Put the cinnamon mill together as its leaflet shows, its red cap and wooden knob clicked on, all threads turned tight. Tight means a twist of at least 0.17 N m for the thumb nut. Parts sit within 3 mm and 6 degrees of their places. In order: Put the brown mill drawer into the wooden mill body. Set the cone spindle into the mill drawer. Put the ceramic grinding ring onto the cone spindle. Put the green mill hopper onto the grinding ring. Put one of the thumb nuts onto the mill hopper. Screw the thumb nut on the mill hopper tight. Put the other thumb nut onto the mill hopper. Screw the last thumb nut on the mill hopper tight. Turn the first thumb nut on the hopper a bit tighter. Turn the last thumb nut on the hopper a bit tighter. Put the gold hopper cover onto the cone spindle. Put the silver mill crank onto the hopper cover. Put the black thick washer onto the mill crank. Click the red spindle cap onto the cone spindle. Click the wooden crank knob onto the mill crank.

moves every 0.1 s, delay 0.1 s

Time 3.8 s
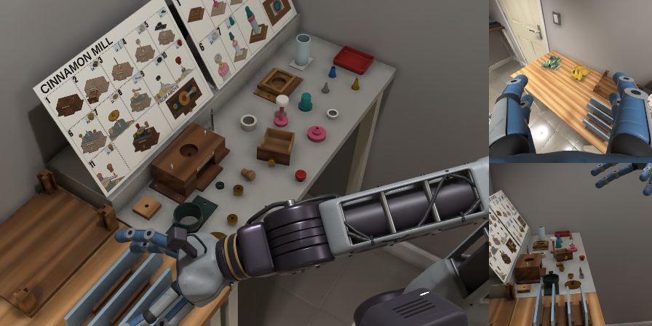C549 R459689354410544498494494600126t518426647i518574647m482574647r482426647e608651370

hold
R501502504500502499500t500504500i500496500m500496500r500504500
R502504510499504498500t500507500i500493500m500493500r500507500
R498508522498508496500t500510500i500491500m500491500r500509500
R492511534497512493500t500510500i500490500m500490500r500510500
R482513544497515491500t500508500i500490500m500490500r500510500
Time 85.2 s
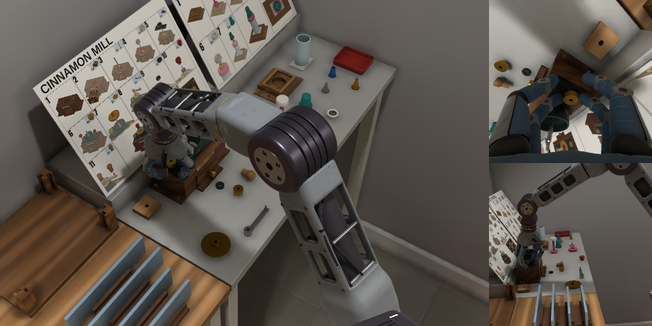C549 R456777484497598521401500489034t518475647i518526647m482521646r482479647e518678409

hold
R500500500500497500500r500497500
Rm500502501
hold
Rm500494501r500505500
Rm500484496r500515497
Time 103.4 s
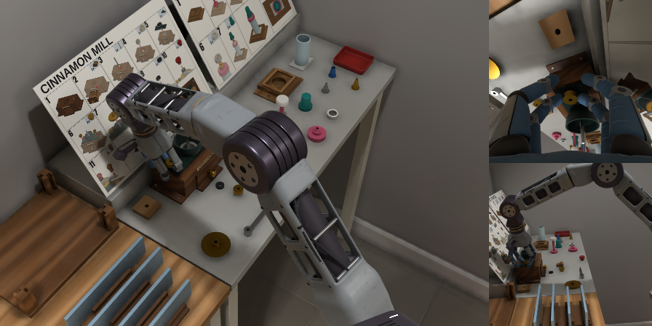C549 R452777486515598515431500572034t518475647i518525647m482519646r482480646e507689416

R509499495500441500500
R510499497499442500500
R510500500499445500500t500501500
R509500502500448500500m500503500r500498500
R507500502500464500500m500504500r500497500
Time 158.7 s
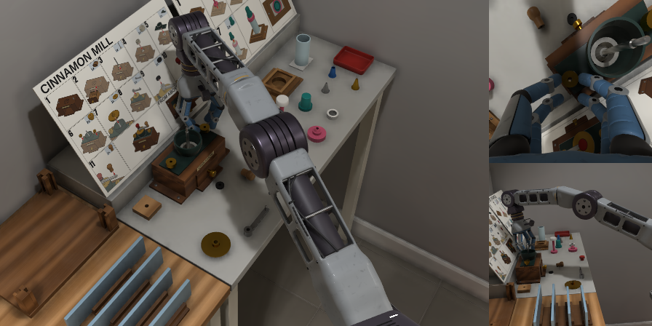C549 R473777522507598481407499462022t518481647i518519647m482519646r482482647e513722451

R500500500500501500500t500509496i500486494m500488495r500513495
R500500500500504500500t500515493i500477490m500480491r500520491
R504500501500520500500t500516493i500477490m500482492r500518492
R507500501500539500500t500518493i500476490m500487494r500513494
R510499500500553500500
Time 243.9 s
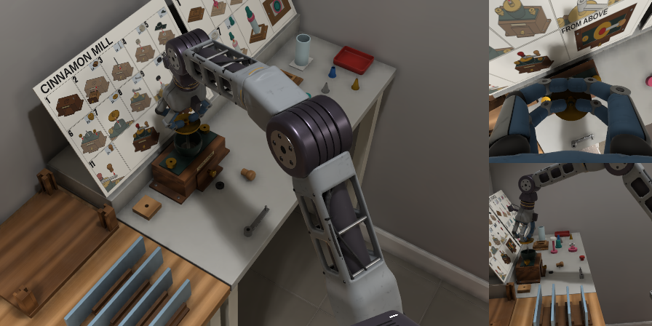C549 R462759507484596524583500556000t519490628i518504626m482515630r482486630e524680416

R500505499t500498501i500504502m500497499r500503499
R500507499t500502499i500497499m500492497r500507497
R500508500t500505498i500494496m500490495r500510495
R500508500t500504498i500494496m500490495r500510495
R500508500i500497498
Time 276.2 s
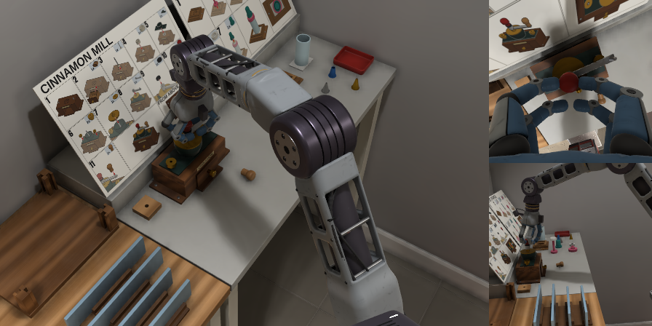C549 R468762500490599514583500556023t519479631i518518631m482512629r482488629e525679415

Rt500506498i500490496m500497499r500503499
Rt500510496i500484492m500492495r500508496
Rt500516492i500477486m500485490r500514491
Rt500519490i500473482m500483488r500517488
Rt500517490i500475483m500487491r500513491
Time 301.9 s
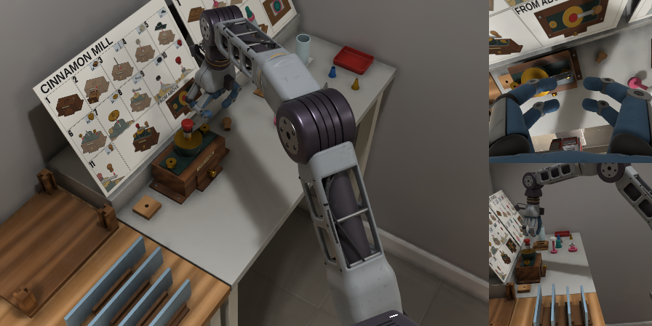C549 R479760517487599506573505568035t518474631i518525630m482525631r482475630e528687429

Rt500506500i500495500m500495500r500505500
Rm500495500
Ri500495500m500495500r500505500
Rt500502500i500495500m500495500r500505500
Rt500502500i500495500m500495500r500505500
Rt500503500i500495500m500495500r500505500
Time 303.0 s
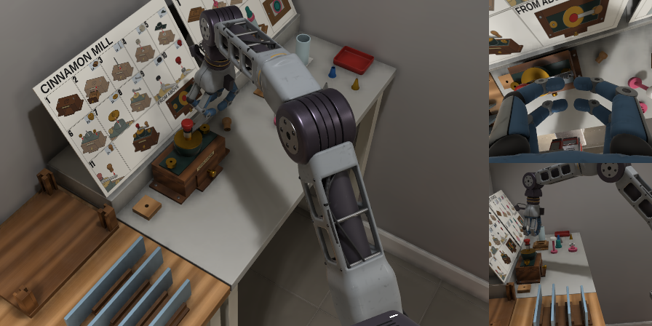C549 R479760517487599506573506568010t518486631i518512631m482512631r482488631e528687429

Rt500504500i500495500m500495500r500505500
Rt500505500i500495500m500495500r500505500
Rt500505500
Rt500505499
Rt500502498i500497498m500495497r500504497
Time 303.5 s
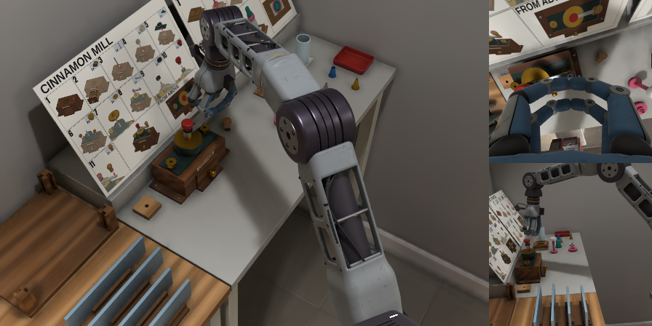C549 R479760517487599506573506568000t518492631i518506631m482507632r482494632e528687429

Rt500502498i500495498m500494497r500506497
Ri500495497
R500501500
R499504500i500496498m500495497
R498507501r500504497
R498508501t500502498m500496497
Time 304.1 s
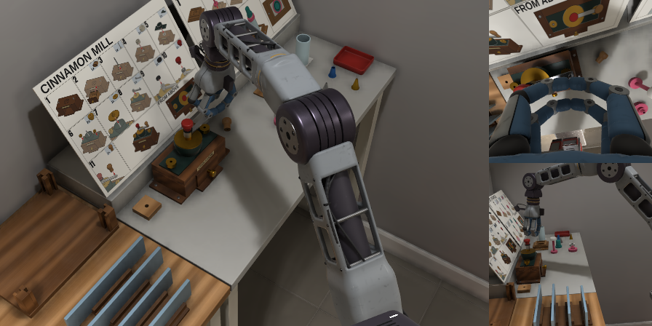C549 R479761517487599506573506568000t518493631i518505631m482506632r482494631e528687429

R499507501i500497498
R500506500
R500506500t500502499
R500506500r500503498
R500506500t500501499
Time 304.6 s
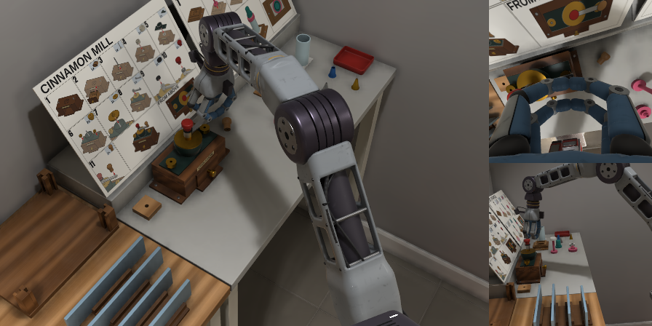C549 R479764517487599506573506568000t518492631i518505631m482506631r482494631e528688430

R500506500m500497498
R500506500
R500506500
R500506500r500503498
R500506500
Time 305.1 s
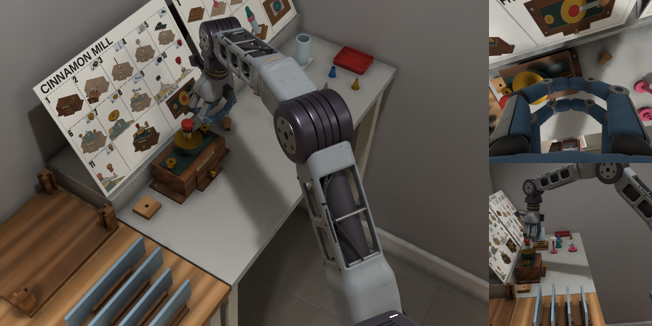C549 R479767517487599506573506568000t518492631i518505630m482506631r482494631e527688430

R500506500
Rt500503498i500495497m500494496r500505497
Rt500504498r500506497
Rt500505498i500495498m500493496r500507496
Ri500494498m500492496r500508496
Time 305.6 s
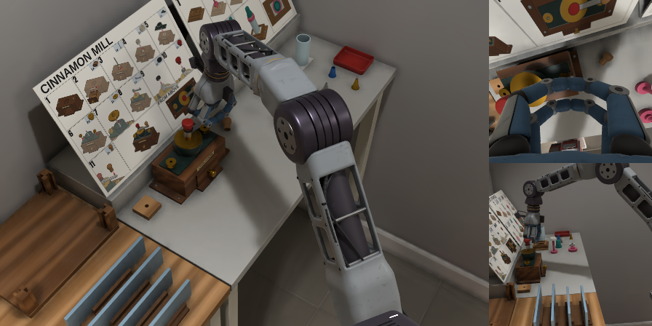C549 R479768518487599506573505568000t518492630i518504629m482506630r482494630e527688430

Rt500506497i500493497m500491495r500509495
R501498500i500492496m500490494r500510494
R501494500t500507496i500491496m500489494r500511494
R501490500t500508496i500490495m500487493r500512494
R500488500t500508495i500489494r500513493
R500488500t500508495i500489493m500487492r500513492
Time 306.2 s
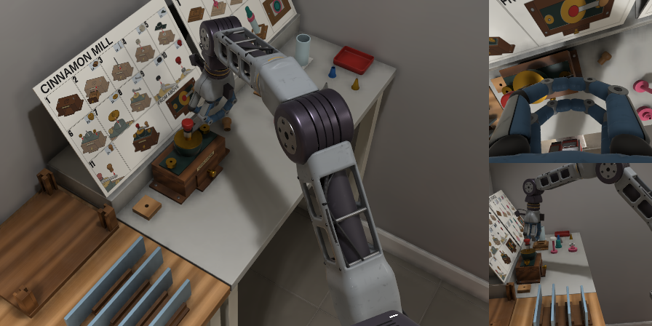C549 R479766517487599506573505568000t518493631i518504630m482505631r482495630e528688430

R500488500t500509494i500488492m500486491r500514491
R500489500i500487492m500485490r500515491
R500490500t500510494i500486491m500484490r500515490
R500493500t500510493i500486490m500484489r500516489
hold
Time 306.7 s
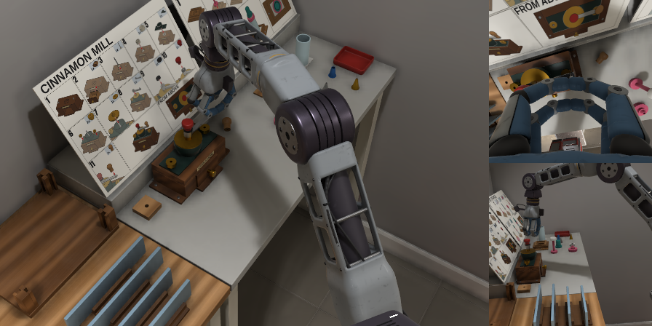C549 R479760517487599506573505568000t518493630i518504630m482505631r482495630e528687429

Rt500506496i500491494m500489493r500510493
Rt500501498i500497498m500496497r500504497
Rt500499499i500500499m500498498r500502498
R500501500502500501500t500495500i500506500m500504499r500496500
R500501500504501502500t500487501i500516501m500514500r500485500
R500500500505501503500t500482500i500522501m500521500r500479500
R500501500505500503500t500486500
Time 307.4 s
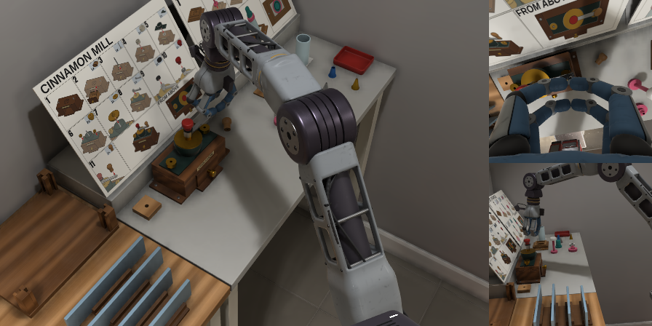C549 R479760518486599508573505568002t518489630i518507630m482508630r482492630e529686428

R501501500506500503500t500493500m500510500
R501501500506500503500t500499500i500503500m500503500r500497500
R500501500505500503500
R500501500505500502500
R500501500504500502500m500499500r500501500
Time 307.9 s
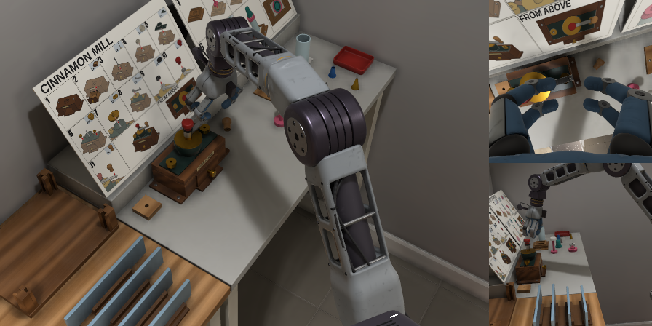C549 R479760518481596518574502568037t518473631i518527631m482527631r482473630e531682423

R500501500503500501500
R500501500502500501500t500501500i500499500r500501500
Rm500499500
hold
hold
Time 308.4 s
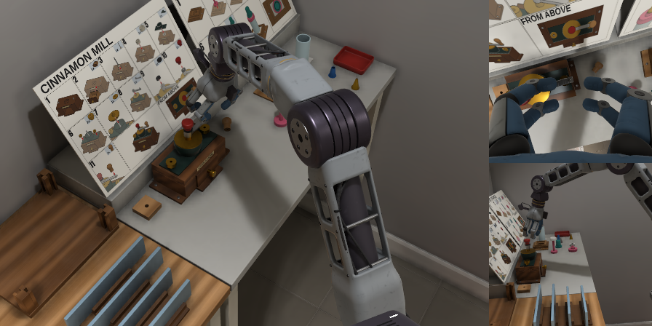C549 R479761518479595523574500568036t518474631i518526631m482526631r482474630e532680421

R500505500
R500511500
R500514500
R500512500
R500507500
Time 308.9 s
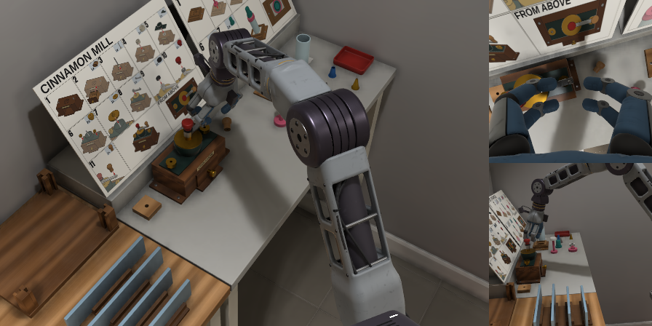C549 R479765518479595523574500568035t518474631i518526631m482525631r482474630e532680422

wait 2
R500500500t500501500i500498500m500498500r500502500
Rt500505500i500495500m500495500r500505500
Rt500508500i500491500m500491500r500508500
Rt500510500i500489500m500489500r500510500
Rt500508500i500495500m500495500r500505500
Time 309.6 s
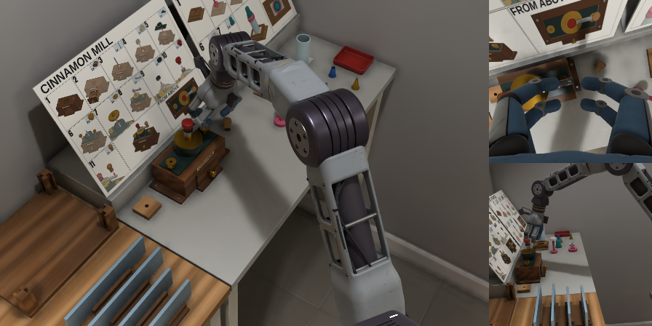C549 R479766518479595523574500568029t518477631i518523631m482522631r482477630e532681422

Rt500502500i500495500m500495500r500505500
Rr500504500
Rt500501500r500503500
Rt500503498i500493497m500493497r500506497
Rt500501500i500499500m500499500r500501500
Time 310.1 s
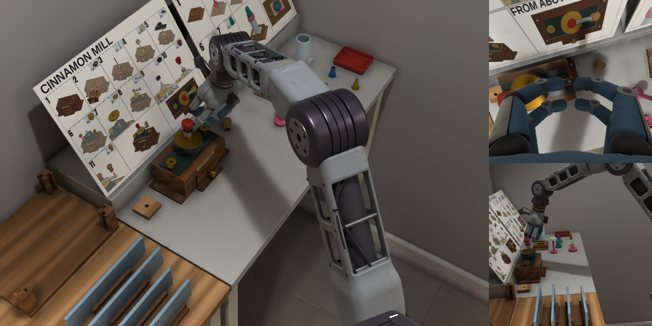C549 R479766518479595523574500568013t518485631i518513631m482513631r482486630e532681422

Rt500501500i500501500m500501500
hold
Rr500499501
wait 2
R500498500
R500497500
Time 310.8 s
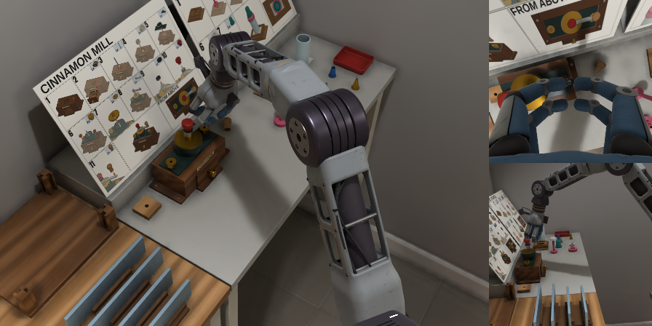C549 R479766518479595523574500568009t518487630i518513630m482512630r482488631e532681422

hold
hold
hold
R500498500
R500497500
R500497500
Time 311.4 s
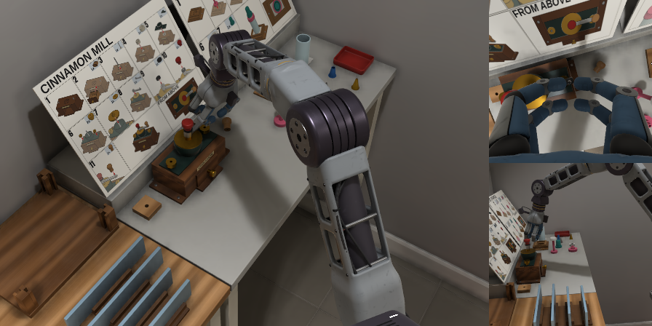C549 R479765518479595523574500568009t518487630i518513630m482513630r482488631e532680422

hold
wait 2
R500499500
R500497500
hold
hold
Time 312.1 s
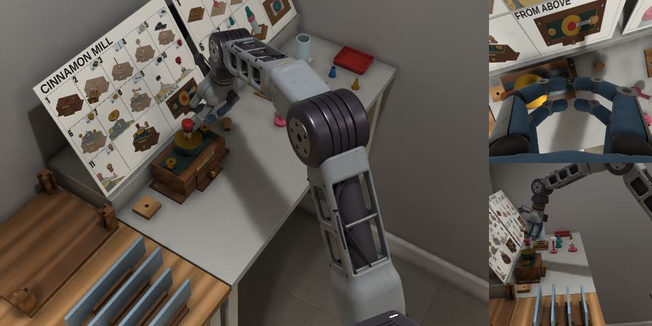C549 R479764518479595523574500568009t518487630i518513630m482513630r482488631e532680421

hold
R500498500
R500497500
R500497500
hold
hold
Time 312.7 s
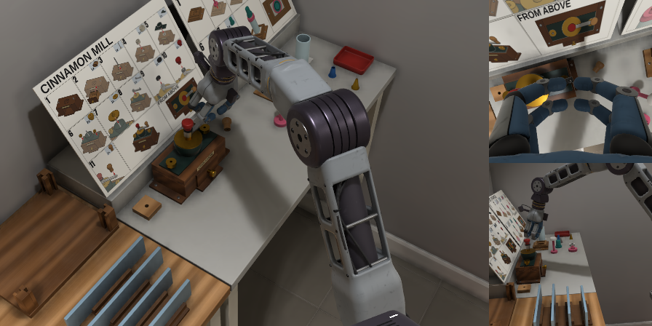C549 R479763518479595523574500568009t518487630i518513630m482513630r482488631e532680421

hold
R500498501
R500497501
hold
R500499500
hold
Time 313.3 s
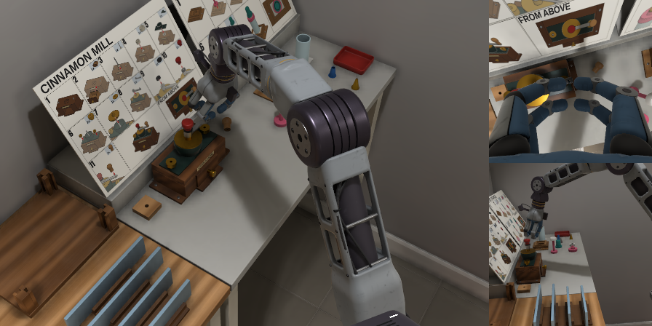C549 R479762518479595523574500568009t518487630i518513630m482513630r482488631e532680421

hold
R500498500
R500497500
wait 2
R500500499
hold
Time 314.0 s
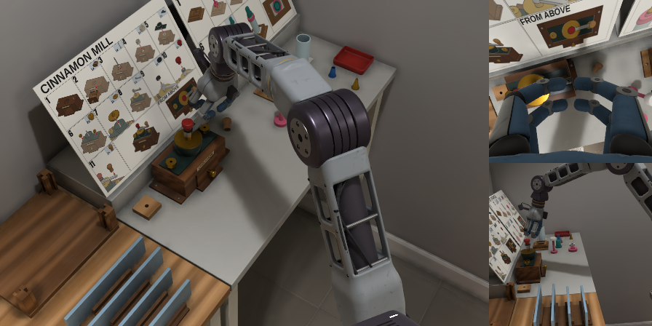C549 R479761518479595523574500568009t518487630i518513630m482513630r482488631e532680421

hold
hold
R496494503499501500500t500497500i500503500m500504500r500496500
R490488508499502499500t500493500i500507500m500507500r500493500
R479490521497503498500t500490500i500510500m500510500r500490500
R472497533495505497500t500490501i500511500m500510500r500489500
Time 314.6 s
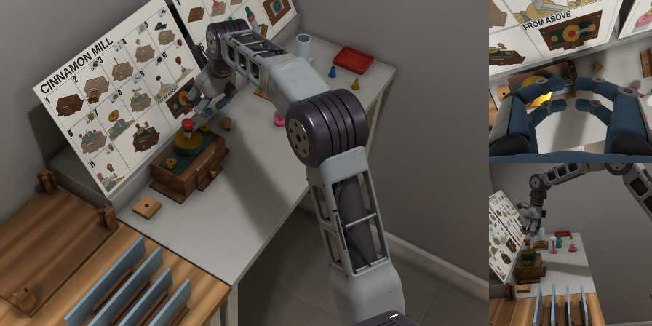C549 R478759519479595522574501567012t518486630i518514630m482514630r482486631e531681422

R476512540493508496500t500493500
R487520540493509496500i500504500m500504500
R501532536492510496500
R516541530492511495500
R528544520492511494500
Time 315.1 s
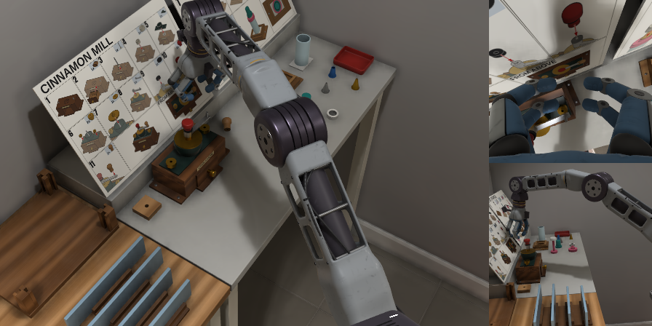C549 R469763536487598514582503558036t518474631i518526630m482525630r482474631e519708445

R535541508492510494500
R535533497494508495500
R533526490496506496500
R524518489497504497500
R515514492
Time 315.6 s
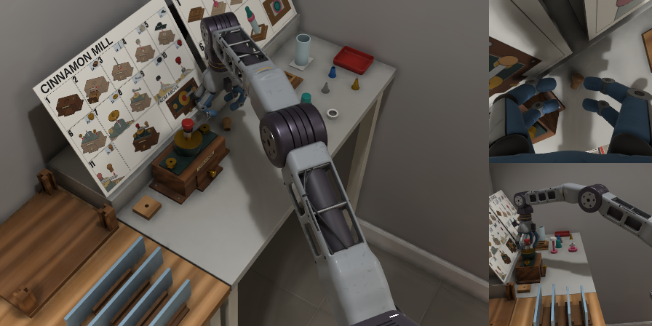C549 R484783541498600502590501543036t518474630i518526630m482526630r482474631e523716452

R507509496
hold
hold
hold
hold
R500509500
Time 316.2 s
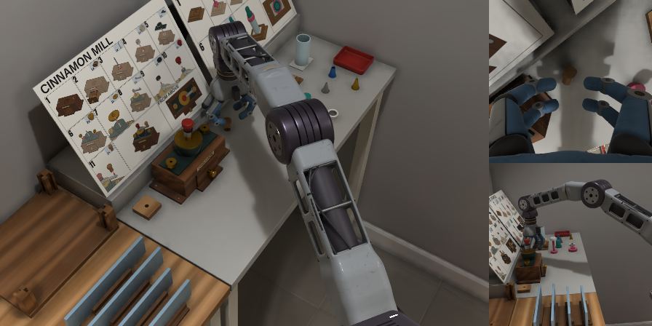C549 R490788538499600500592500540036t518474630i518526630m482526630r482474631e525713451

R499517501
R499521500500499500500
R500520500
R500518500
R500515500
